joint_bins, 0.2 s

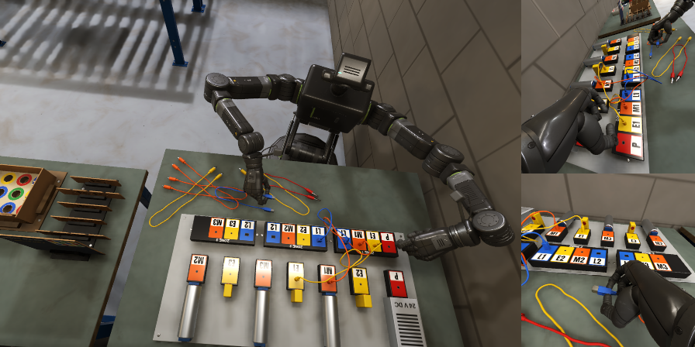R joints 132 51 -102 102 88 -48 67, 629 -134 873, 1 51 -86, 100 -1 0, 1, tips 17 35 107, 19 57 109, 6 44 64, -10 41 58, -21 40 52. L joints 134 37 -92 34 127 -95 -34, 660 322 984, -19 -19 -96, -71 71 0, 12, tips 17 -27 107, 18 -66 108, 7 -44 74, -10 -40 66, -21 -39 59. Torso joints 85. Base. Camera 1004 -104 1742, -47 -9 -88, -32 94 8

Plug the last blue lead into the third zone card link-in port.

131 124 129 124 130 121 123 0 128 128 128 128 128 128 128 128 128 128 128 128 128 128 128 128 128 128 128 128 128 128 34 128 128 128 128 128 128 128 128 128 128 128 128 128 128 128 128 128 128 128
